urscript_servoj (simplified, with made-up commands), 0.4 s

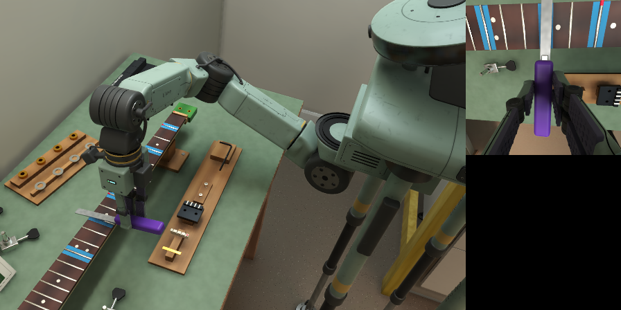R joints 6 109 -67 92 -65 104 93, 560 357 1052, -8 12 -99, 2 -99 -12, 23. Torso joints 607. Base. Camera 235 775 1750, 21 -67 -71, -92 -38 9
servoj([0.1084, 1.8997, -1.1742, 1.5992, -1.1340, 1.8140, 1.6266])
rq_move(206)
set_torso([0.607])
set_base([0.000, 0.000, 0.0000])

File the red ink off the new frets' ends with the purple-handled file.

servoj([0.0915, 1.8784, -1.2218, 1.4770, -1.1806, 1.8236, 1.5046])
rq_move(255)
set_base([0.000, 0.000, -0.0001])
